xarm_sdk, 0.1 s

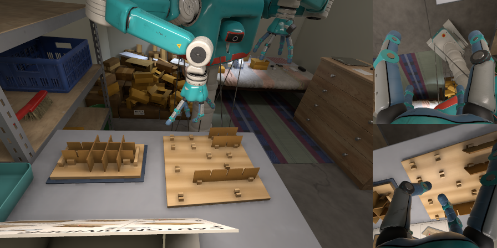R 320 -446 134, -1 0 -100, 100 -9 -1, 19, tips 0 -16 123, 96 0 109, 0 16 123, -92 0 113. L 348 -67 299, 0 0 -100, 0 -100 0, 126, tips 0 73 123, 73 0 123, 0 -73 123, -73 0 123. Base. Camera 683 -837 486, -57 58 -58, 66 74 9
right.set_servo_cartesian([320.3, -446.4, 133.9, -179.6, -0.2, 84.9])
right.set_gripper_position(130)
right.move_thumb(0.0, -16.4, 122.8)
right.move_index(95.7, 0.0, 108.8)
right.move_middle(0.0, 16.3, 122.9)
right.move_ring(-91.6, 0.0, 112.6)
left.set_servo_cartesian([347.9, -66.6, 299.1, -180.0, 0.1, 0.0])
left.set_gripper_position(850)
left.move_thumb(0.0, 72.7, 123.1)
left.move_index(72.8, 0.0, 123.1)
left.move_middle(0.0, -72.8, 123.1)
left.move_ring(-72.8, 0.0, 123.1)
base.move(0.0, 0.0, 0.0)

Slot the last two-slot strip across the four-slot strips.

right.set_servo_cartesian([343.5, -388.2, 132.6, -179.5, -0.2, 72.9])
right.set_gripper_position(132)
right.move_thumb(0.0, -17.4, 122.7)
right.move_index(96.0, 0.0, 108.6)
right.move_middle(0.0, 16.4, 122.9)
right.move_ring(-96.8, 0.0, 108.4)
left.set_servo_cartesian([348.1, -66.5, 299.0, -180.0, 0.1, 0.0])
